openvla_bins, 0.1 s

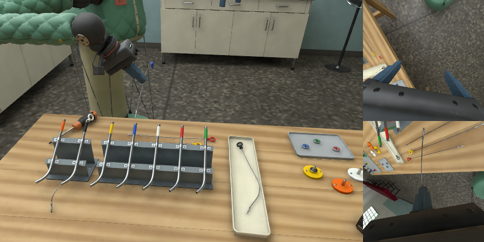R -125 -134 869, 60 54 59, -80 35 49, 0. L 188 -457 1058, -2 84 54, 62 -42 67, 110. Camera 568, 2 -84 -54

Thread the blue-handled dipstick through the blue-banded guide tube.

128 131 126 127 128 128 0 128 128 128 128 128 128 255
